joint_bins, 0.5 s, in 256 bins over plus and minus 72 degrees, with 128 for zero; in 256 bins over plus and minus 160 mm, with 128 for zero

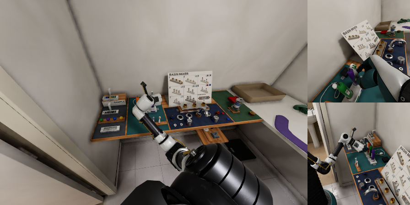R joints 17 21 103 -32 -90 120, 500 -481 170, 71 -28 -64, -37 -93 0, 0, tips 15 36 124, 18 57 125, 6 45 63, -10 43 56, -22 42 51. Torso joints 376. Base. Head -44 39. Camera 63 -64 636, 55 -54 -64, -69 -72 1

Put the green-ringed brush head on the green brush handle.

151 118 102 119 136 124 0 129 128 128 128 128 128 128 128 128 128 128 128 128 128 128 128 128 128 128 128 128
